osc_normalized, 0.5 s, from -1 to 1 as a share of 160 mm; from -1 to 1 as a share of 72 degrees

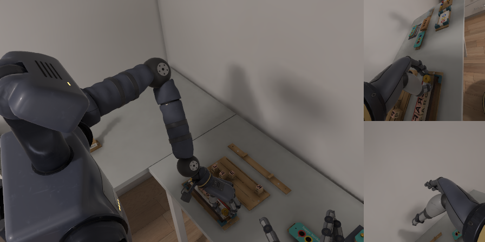R 418 -277 1305, 50 87 3, 85 -50 20, 96, tips 15 -12 123, 21 106 124, 4 106 125, -13 107 122, -28 104 102. L 442 54 867, 3 -5 -100, -74 67 -6, 30, tips 15 -24 124, 24 -69 125, 7 -70 126, -10 -40 66, -21 -39 59. Camera 145 -516 1878, 24 70 -67, 90 -42 -12

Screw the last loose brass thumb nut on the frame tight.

[0.000, -0.001, 0.000, 0.000, 0.000, 0.000, -1.00, 0.000, 0.000, 0.000, 0.000, 0.000, 0.000, 0.000, 0.000, 0.000, 0.000, 0.000, 0.000, 0.000, 0.000, 0.000, -0.007, 0.001, -0.003, 0.012, 0.004, 0.778, 0.37, 0.000, 0.000, 0.000, 0.000, 0.000, 0.000, 0.000, 0.000, 0.000, 0.000, 0.000, 0.000, 0.000, 0.000, 0.000]
